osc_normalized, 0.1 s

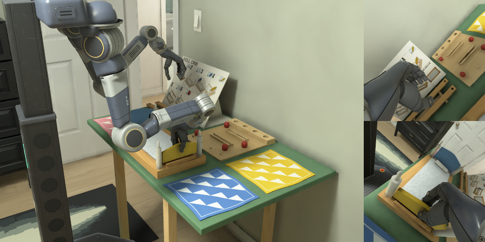R 373 -138 94, -3 -1 -100, -23 97 0, 5, tips 15 35 125, 22 56 126, 5 55 126, -13 52 121, -27 53 110. L 529 211 272, 0 0 -100, -98 18 0, 40, tips 15 -19 124, 21 -75 125, 4 -74 125, -12 -75 122, -28 -77 109. Base. Camera -229 -1321 783, 42 82 -40, 89 -46 0

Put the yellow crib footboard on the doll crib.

[0.000, 0.002, -0.011, -0.018, -0.003, -0.014, 1.00, 0.000, 0.000, 0.000, 0.000, 0.000, 0.000, 0.000, 0.000, 0.000, 0.000, 0.000, 0.000, 0.000, 0.000, 0.000, 0.000, 0.000, 0.000, 0.000, 0.000, 0.000, 0.16, 0.000, 0.000, 0.000, 0.000, 0.000, 0.000, 0.000, 0.000, 0.000, 0.000, 0.000, 0.000, 0.000, 0.000, 0.000, 0.000, 0.000, 0.000]
